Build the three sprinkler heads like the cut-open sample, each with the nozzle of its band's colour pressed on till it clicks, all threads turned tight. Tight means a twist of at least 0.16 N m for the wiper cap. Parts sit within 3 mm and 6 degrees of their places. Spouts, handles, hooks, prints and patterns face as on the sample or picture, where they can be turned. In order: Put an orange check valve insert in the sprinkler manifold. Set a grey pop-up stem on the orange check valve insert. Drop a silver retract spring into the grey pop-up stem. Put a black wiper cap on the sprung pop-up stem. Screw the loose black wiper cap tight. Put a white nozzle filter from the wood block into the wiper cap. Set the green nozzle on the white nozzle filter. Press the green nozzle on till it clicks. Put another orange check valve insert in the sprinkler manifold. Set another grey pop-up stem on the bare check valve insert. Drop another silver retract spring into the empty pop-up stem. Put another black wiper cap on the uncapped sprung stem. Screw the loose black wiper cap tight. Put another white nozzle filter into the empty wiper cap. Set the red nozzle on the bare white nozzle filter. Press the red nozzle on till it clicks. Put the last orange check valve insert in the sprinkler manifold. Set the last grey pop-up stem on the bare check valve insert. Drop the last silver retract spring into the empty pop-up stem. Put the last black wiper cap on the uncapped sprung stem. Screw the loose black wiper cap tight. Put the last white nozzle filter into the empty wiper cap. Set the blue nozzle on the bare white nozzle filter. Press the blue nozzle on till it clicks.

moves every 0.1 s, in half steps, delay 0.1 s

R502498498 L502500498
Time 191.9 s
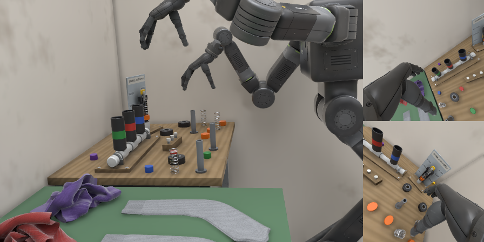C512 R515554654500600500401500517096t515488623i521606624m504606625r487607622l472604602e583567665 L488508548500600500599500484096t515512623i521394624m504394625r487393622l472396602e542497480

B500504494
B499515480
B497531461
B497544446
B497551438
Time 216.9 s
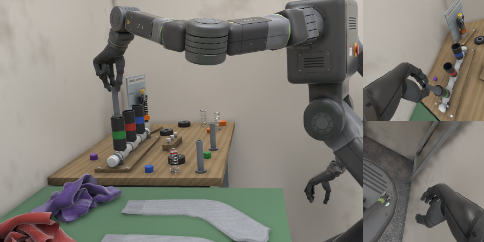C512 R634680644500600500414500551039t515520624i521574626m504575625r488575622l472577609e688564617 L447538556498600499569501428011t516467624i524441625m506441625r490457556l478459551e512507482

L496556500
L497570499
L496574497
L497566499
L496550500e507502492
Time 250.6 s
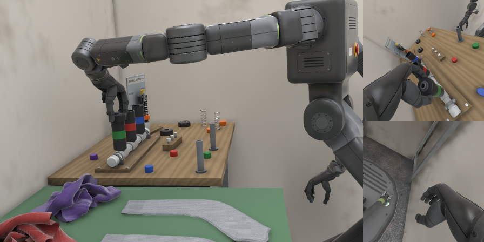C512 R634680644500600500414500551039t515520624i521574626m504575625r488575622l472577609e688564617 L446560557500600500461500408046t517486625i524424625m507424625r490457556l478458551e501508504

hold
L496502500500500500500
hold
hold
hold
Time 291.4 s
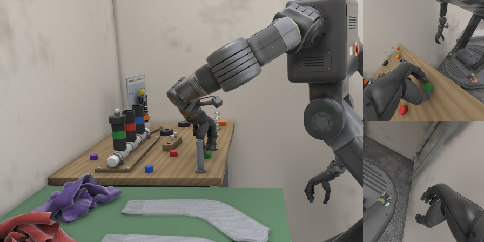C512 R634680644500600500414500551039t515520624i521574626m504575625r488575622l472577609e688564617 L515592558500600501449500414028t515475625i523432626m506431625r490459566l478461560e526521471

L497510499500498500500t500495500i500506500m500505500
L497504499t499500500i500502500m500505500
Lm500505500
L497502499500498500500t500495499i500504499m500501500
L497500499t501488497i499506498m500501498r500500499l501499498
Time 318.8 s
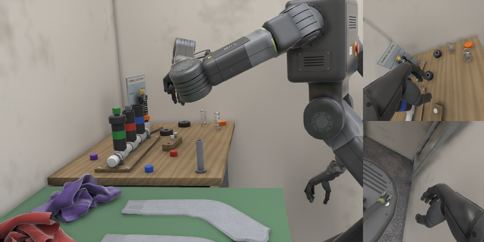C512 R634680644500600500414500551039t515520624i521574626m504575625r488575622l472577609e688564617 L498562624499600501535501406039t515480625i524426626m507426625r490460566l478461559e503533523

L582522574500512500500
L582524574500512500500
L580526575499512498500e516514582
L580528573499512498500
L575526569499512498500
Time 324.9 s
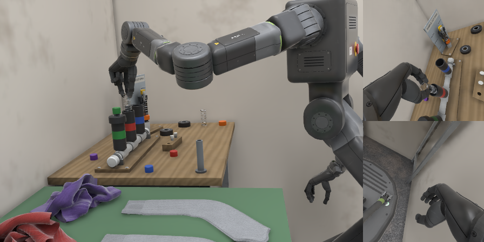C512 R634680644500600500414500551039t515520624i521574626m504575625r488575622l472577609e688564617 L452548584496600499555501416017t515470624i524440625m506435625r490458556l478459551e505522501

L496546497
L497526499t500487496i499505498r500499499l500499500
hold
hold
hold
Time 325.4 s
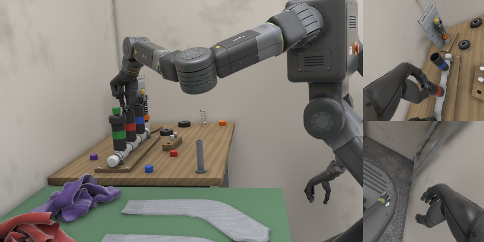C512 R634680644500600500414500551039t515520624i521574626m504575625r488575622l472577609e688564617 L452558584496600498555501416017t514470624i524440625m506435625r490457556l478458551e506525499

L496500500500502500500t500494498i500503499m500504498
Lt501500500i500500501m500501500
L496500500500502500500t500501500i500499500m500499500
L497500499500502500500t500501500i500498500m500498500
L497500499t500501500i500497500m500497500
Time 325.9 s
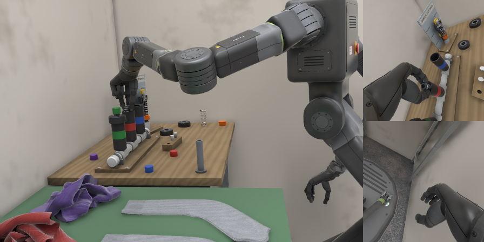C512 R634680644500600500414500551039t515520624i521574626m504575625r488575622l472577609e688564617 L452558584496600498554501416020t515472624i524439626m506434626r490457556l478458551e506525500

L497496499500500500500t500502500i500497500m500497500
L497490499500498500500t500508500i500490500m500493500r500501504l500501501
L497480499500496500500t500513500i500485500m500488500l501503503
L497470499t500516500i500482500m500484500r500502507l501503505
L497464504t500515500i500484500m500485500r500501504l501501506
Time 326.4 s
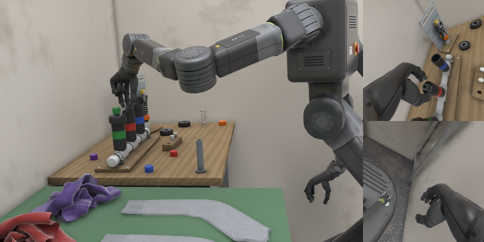C512 R634680644500600500414500551039t515520624i521574626m504575625r488575622l472577609e688564617 L452555584495600498555501416042t514481625i524425626m506423626r490458559l478460553e506524500

L506470520500496500500m500492500l500500504
L515480542501492497500t501505500r500500502l500500503
L528496569501488497500r500501503
L533510589501484497500r500500502l500500502
L540522597500482500500r500500502
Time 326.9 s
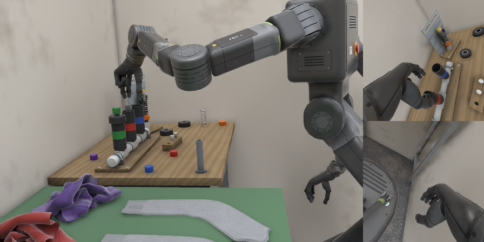C512 R634680644500600500414500551039t515520624i521574626m504575625r488575622l472577609e688564617 L456550593497600499560501420066t515494625i524413626m506413626r490460565l478461559e504523505

L541530598502482499500
L540534597502482499500l501500500
L539540595501482497500
L538544593501482497500e500520581
L537548591502482499500
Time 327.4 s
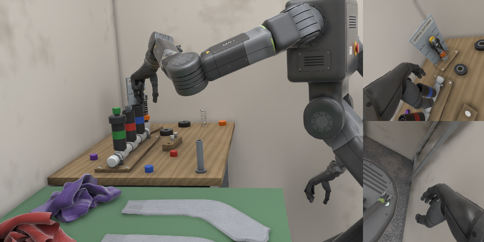C512 R634680644500600500414500551039t515520624i521574626m504575625r488575622l472577609e688564617 L467558617498600499571500430066t515494625i524413626m506413626r490460566l479461559e502529524

L535552588502482499500
L533558584502482499500
L532570578501482497500
L528574571500484500500
L524578558502484499500
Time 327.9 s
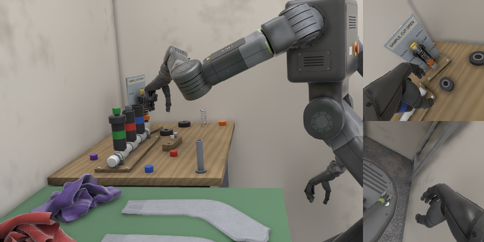C512 R634680644500600500414500551039t515520624i521574626m504575625r488575622l472577609e688564617 L476572638500600499581500442066t515494625i524413626m506413626r490460566l479461559e505535544

L516578543502486499500
L509568525502488499500
L502552512500492500500e514514518
L499530503500494500500
hold
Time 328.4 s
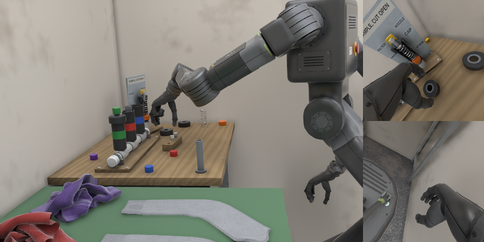C512 R634680644500600500414500551039t515520624i521574626m504575625r488575622l472577609e688564617 L479588646500600500587500450066t515494625i524413626m506413626r490460566l479461559e511542555

hold
hold
L498514501500504500500t500498500i500502500m500503500
L498528501500506500500t500496500i500504500m500505500
L500536500t500496500i500504500
L499528498t500496500i500504500m500505500
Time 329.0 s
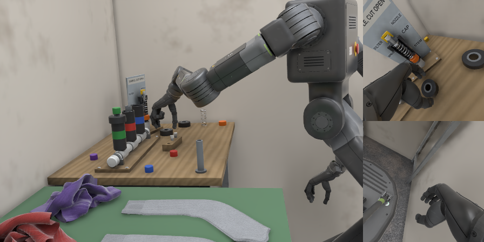C512 R634680644500600500414500551039t515520624i521574626m504575625r488575622l472577609e688564617 L479591646500600500586500449062t515492625i524414626m506415626r490460566l479461559e512543555

L497518499t500496500i500504500m500505500
L496510500500498500500t500496500i500505500m500506500
Lt500496500i500505500m500506500
L498502501500496500500t500496500i500505500m500506500
Lt500501500i500506500m500501499
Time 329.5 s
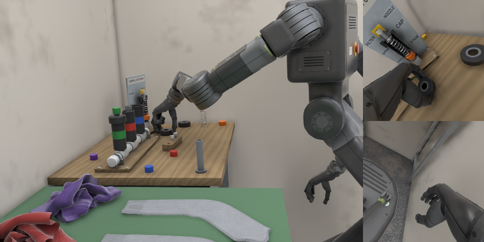C512 R634680644500600500414500551039t515520624i521574626m504575625r488575622l472577609e688564617 L479595646500600500586500449050t515488625i524421626m506422626r490460566l479461559e513545555

L497500499i500506500
L496490497t500495500i499502500m500504499
L496476497500498500500t500485499i499503499m500507499r500500498l500500498
L496454497502488499500t501478497i499506498m500510498r500500497
L495440496502476499500i499508498l501500497
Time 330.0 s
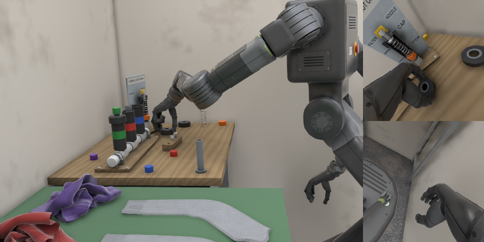C512 R634680644500600500414500551039t515520624i521574626m504575625r488575622l472577609e688564617 L479593646500600500587500451048t515488625i524425626m506425625r490460566l479461559e513544555

L492424489500466500500t501479497i499510499m500512497r500500497
L489418479500462500500i499510499r500500497l501500498e486466516
L484416470500460500500r500500497l500500498
L478420459499460498500r500500497l500500498
L474428450499458498500
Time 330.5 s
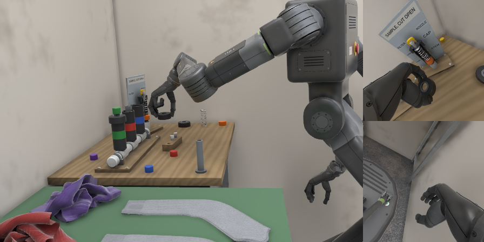C512 R634680644500600500414500551039t515520624i521574626m504575625r488575622l472577609e688564617 L478575642500600501597501475047t515487625i524425626m506425626r490460561l479461555e510538557

L472434442497460499500i499509498r500499497l500499498
L469440437498460501500
L467446434500460500500
L464456428499458498500r499499499l500499498
L463460425499458498500
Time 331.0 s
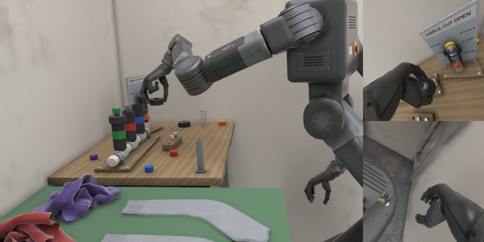C512 R634680644500600500414500551039t515520624i521574626m504575625r488575622l472577609e688564617 L472559628500600500600500510047t515487625i524425625m506425626r491459557l479460553e507533555

L463466425499460498500e480472470
L462470423500460500500r500499499e469444453
L460476420500458500500e463420443
L460480415499458498500e466416441
L460486415499458498500e476428447
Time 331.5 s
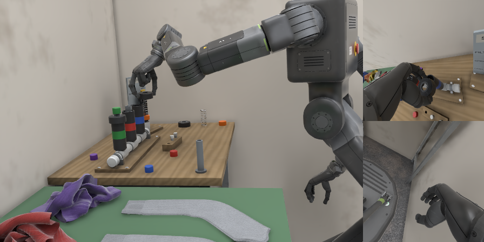C512 R634680644500600500414500551039t515520624i521574626m504575625r488575622l472577609e688563617 L463550610500600501590500543047t515487625i524425625m506425626r490458556l478459551e501523546

L461490417499460498500e484442452
L459496418500460500500e490454455
L460504420499462498500e494466458
L468510435499468498500e498482470
L477516451499474498500e500498482
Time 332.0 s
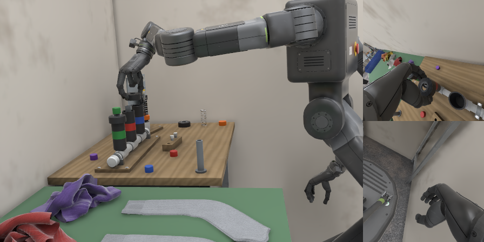C512 R634680644500600500414500551039t515520624i521574626m504575625r488575622l472577609e688564617 L454548590500600501570500571047t515487625i524425625m506425626r490458556l478459551e497509534

L487514475500486500500e500502491
L493506490498494501500
L496502500
hold
hold
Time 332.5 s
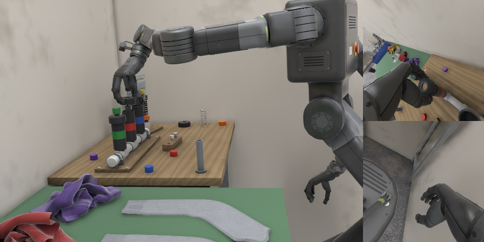C512 R634680644500600500414500551039t515520624i521574626m504575625r488575622l472577609e688564617 L451550583500600500561500579047t515487625i524425625m506425626r490458556l478459551e497509531

L495506498498500496500
L495510498496500493500
L495518498496500493500e499496507
L496522500e499496503
L496524500e499494498
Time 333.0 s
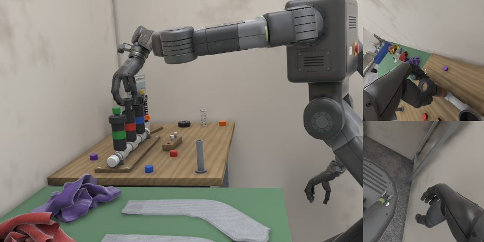C512 R634680644500600500414500551039t515520624i521574626m504575625r488575622l472577609e688564617 L451552583503600498561500579047t515487625i524425625m506425626r490458556l478459551e497509533

L497526499e499496498
L497524499e501500497
L497522499e501502497
L497516499e499498498
hold
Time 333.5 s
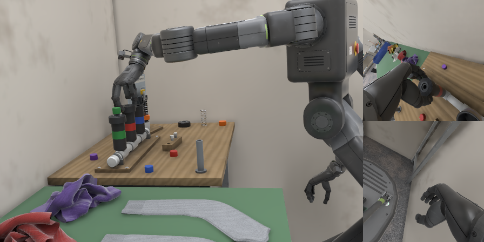C512 R634680644500600500414500551039t515520624i521574626m504575625r488575622l472577609e688563617 L451558583503600498561500579047t515487625i524425625m506425626r490458556l478459551e497509533

hold
hold
hold
L497504499500516500500t502477496m499512496r500499500l500499500
L496504500500536500500t502476495m499513496
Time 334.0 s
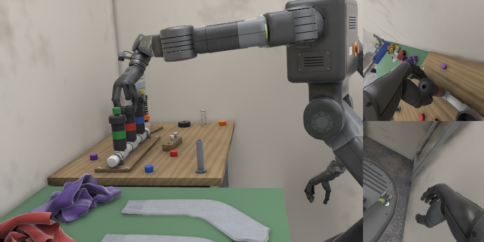C512 R634680644500600500414500551039t515520624i521574626m504575625r488575622l472577609e688564617 L451558583503600498562500579047t516487625i524425625m506425625r490458556l478459551e497508533

L496504500500570500500i499510498
L496504500500600500500t500477496
L496502500500618500500e514490393
L496502502500622500500
L496502502500624500500e525490398
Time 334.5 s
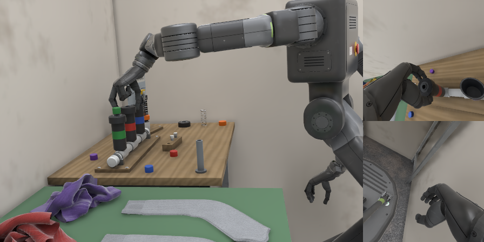C512 R634680644500600500414500551039t515520624i521574626m504575625r488575622l472577609e688564617 L451558583501600496598500520046t516487624i524425625m505426625r490457556l478458551e498507517

L498502501501622502500
L498502501501612502500e523490431
L498502501503602501500
L498502501502596499500
L497502499503592501500e506502486
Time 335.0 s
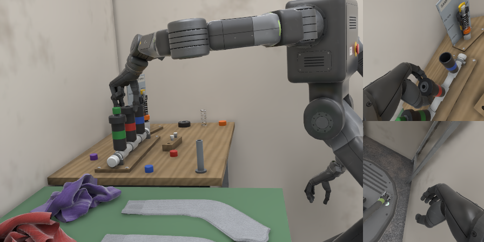C512 R634680644500600500414500551039t515520624i521574626m504575625r488575622l472577609e688564617 L451559584498600496574499433046t516487624i524426625m505426625r490457556l478458551e503505499

L497502499503588501500
L497502499501588502500t499476496i500509499
L498502501500592500500e490530532
L497502499500596500500
L497502499500606500500
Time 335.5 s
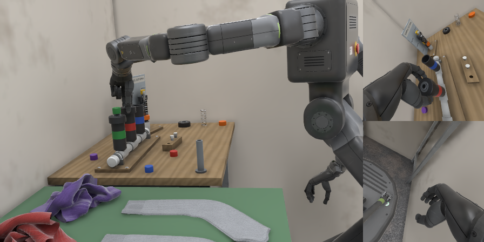C512 R634680644500600500414500551039t515520624i521574626m504575625r488575622l472577609e688564617 L451559584496600499508500400046t516487624i524426625m505426625r490457556l478458551e502508501

L497502499500608500500
L498502501502578499500
hold
L497500499500508500500
hold
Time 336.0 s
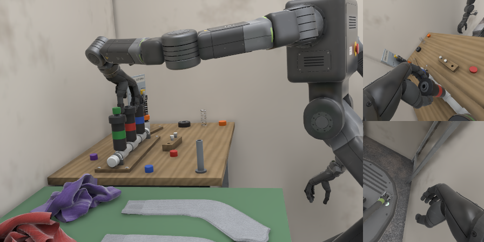C512 R634680644500600500414500551039t515520624i521574626m504575625r488575622l472577609e688564617 L452559584497600503451501413046t516487624i525426625m506426625r490457556l478458551e498512518

hold
hold
L496502502500498500500t499482498i499507499m500509498
L496502500500496500500t499494500i500502500m500503500
L496502500500494500500t500501500i500499500m500499500
L496502500500492500500i500498500m500499500
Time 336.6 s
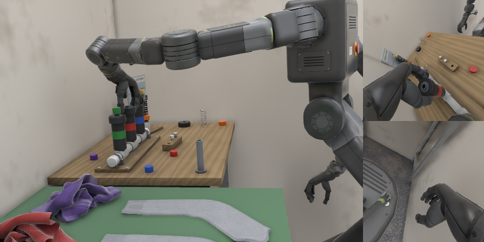C512 R634680644500600500414500551039t515520624i521574626m504575625r488575622l472577609e688564617 L452559584496600502452500413047t516488625i525426626m506425626r490457556l478458551e498512518

L496502500499488498500t500501500i500498500m500498500
L495502498497484495500t500501500i500497500m500498500
L495502498498474492500t500504500i500493500m500493500r500501501l500501501
L494502497499460494500r500500503l500500503
L494502497498434496500t500501500i499496500r500502506l500501504
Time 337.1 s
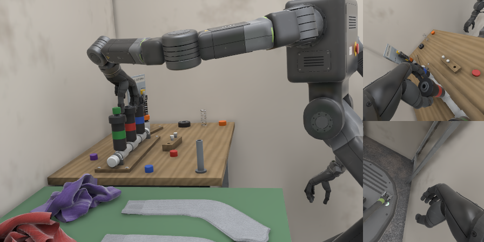C512 R634680644500600500414500551039t515520624i521574626m504575625r488575622l472577609e688564617 L452559584499600501462500407055t515491625i525421626m506421626r490457556l478458551e498512516

L495502498499410498500t500498500r500501504l501502506
L497502499500402500500t500497500
L497500499502404499500r500500502l500501502e522474434
L496500502502408499500l500500502
L496500500502410499500r500500502
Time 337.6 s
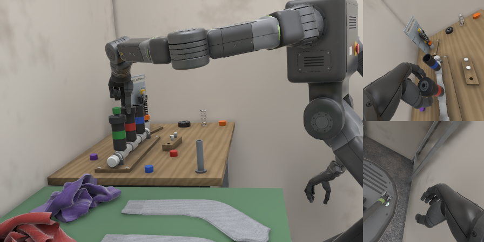C512 R634680644500600500414500551039t515520624i521574626m504575625r488575622l472577609e688564617 L451559584500600499529499404058t516491625i524417626m506417626r490459562l478460557e503510500

L498500501502412499500r500500502e505496488
L497500499500410500500
L495502498500402500500m501500500r500500502l501501501
L493502499500392500500r500501501
L495500498500386500500r500501501
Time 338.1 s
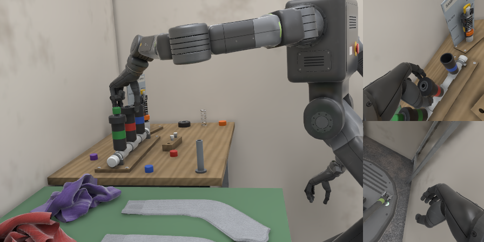C512 R634680644500600500414500551039t515520624i521574626m504575625r488575622l472577609e688564617 L451559584500600500587500451058t516490625i524417626m506417626r490459565l479461559e503508499

L496500500499380498500e474500584
L495500498499378498500
L495500498499376498500
L499502498497378499500
L502504499496378497500e494490609
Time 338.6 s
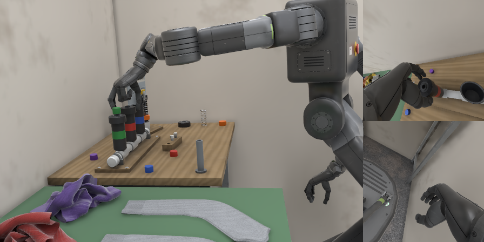C512 R634680644500600500414500551039t515520624i521574626m504575625r488575622l472577609e688564617 L451559583500600501589500545058t516490625i524417626m507417626r490460566l479461560e498510519

L502504499498378496500e497462610
L499500498499388498500e502448598
L497498499500428500500
L497498499500470500500
hold
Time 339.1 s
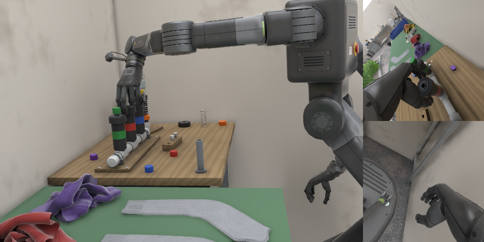C512 R634680644500600500414500551039t515520624i521574626m504575625r488575622l472577609e688564617 L451559583500600500520500598058t516490625i524417626m507417626r490460566l479461560e497504543

hold
Lm500501500
L496502500500504500500t499495500i500505500m500505500e497490499
L496502500500506500500e499486494
L496500500500510500500m500506500e498484492
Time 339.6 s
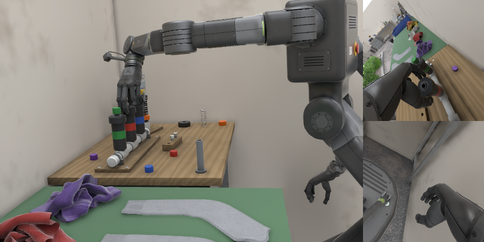C512 R634680644500600500414500551039t515520624i521574626m504575625r488575622l472577609e688564617 L451559583500600500518500598056t515489625i524418626m507418626r490460566l479461560e497504543

L497500499500518500500t500501500i500505500m500506500e497480486
L497502499500550500500i500505500m500501500e495466460
L496502500500584500500t501493499i500503499m500503498r500500499l500500499
L496502500499608498500t501482498i499505499m500506498r500500497l500500497e497470409
L496502500500612500500t501477496i499510498m499511497l501500497
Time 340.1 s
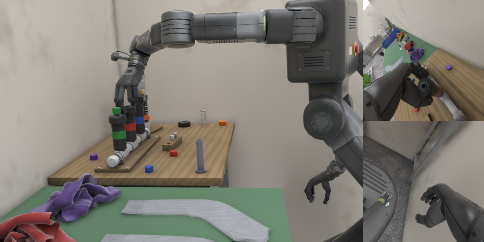C512 R634680644500600500414500551039t515520624i521574626m504575625r488575622l472577609e688564617 L451559583500600500548500588050t515488625i524423626m507423626r490460566l479461560e497498536

L496502500500612500500r500500497
L496500500500614500500t501478496i499512498m500512497r500500497l501499497
L496500500500614500500
L496500500502612499500r500500497l500500498e524502404
L496500500502610499500r500500497l500500498
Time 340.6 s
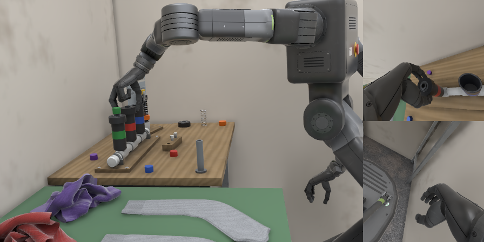C512 R634680644500600500414500551039t515520624i521574626m504575625r488575622l472577609e688564617 L451559583500600499599500512047t515485624i524424625m506424625r490460561l480460555e499496512

L497500499502608499500
L496500500503596501500e517502455
L496500500503586501500t500478496r499499498l500499498
L496500500502580499500
L496500500500578500500
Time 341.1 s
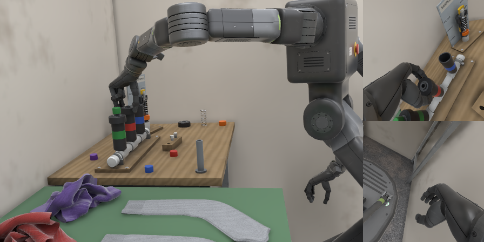C512 R634680644500600500414500551039t515520624i521574626m504575625r488575622l472577609e688564617 L451559584500600500575500433046t515485624i524424625m506424625r490460558l479460553e503497499

L496500500500578500500r500498499l500499499
L496500500501580502500e493546517
L496500500500590500500e489558535
L496500500500598500500
L497500499500606500500
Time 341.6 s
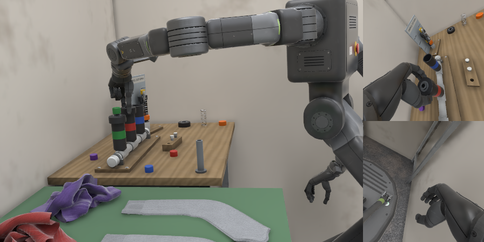C512 R634680644500600500414500551039t515520624i521574626m504575625r488575622l472577609e688563617 L451559584500600500517500401046t516486624i524424625m506424625r490458556l478459551e502506502

L497500499500608500500
L497500499502576499500
hold
hold
Lt498477495m500510497
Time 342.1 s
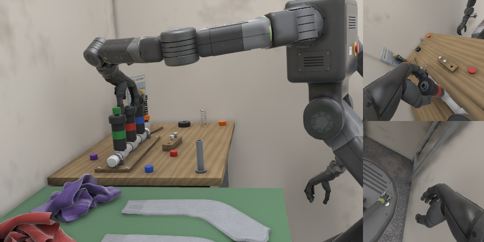C512 R634680644500600500414500551039t515520624i521574626m504575625r488575622l472577609e688564617 L451559584500600501451501413046t516486624i524424625m506424625r490458556l478459551e498510520

hold
hold
Lt499482497i499509499m500509498
L496500500500498500500t500493500i500503500m500503500
L496500500500494500500t500501500i500499500m500499500
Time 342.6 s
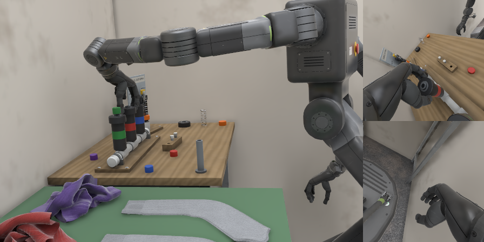C512 R634680644500600500414500551039t515520624i521574626m504575625r488575622l472577609e688564617 L452559584500600500451500413047t515486624i524424625m507424625r490458556l478459551e497510521

L496500500500490500500t500501500i500499500
L496500500499480498500t500501500i500498500m500498500
L496502500499464498500t500502500i500498500m500498500e509492452
L495502498500434500500t500504500i500495500m500494500r500500501l500500501
L496502497500408500500t501503500r500500503l500500503
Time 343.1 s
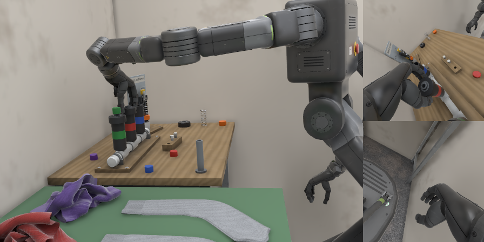C512 R634680644500600500414500551039t515520624i521574626m504575625r488575622l472577609e688564617 L451559584500600500468500405053t514489624i524421625m507421626r490458556l478459551e498510516

L498502496500402500500t501501500r500501503l500501503
L497500499502408499500t500499500r500502507l501502505
L496500502502414499500l500501503e518472452
L496500502502414499500r500500504l500500503
L498502501500418500500t500499500r500500502l500500502
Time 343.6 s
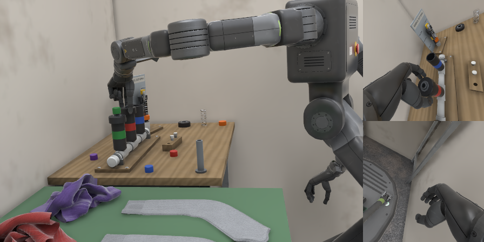C512 R634680644500600500414500551039t515520624i521574626m504575625r488575622l472577609e688564617 L451559584500600500543500410058t515490624i524417625m507416625r490460564l478460556e503506499

L497500499500418500500r500500502
L495502498499410498500
L495500498500402500500l501500501
L496502500500392500500
L495502498500386500500
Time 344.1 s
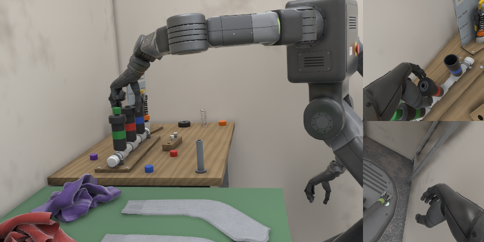C512 R634680644500600500414500551039t515520624i521574626m504575625r488575622l472577609e688564617 L451559584500600500593500463058t515490624i524417625m507416625r490460566l479460559e502503500

L495502498500378500500
L495500498500376500500l500501501e477504603
L497500499499376498500
L499502498499376498500
L501506497498376496500e496502613
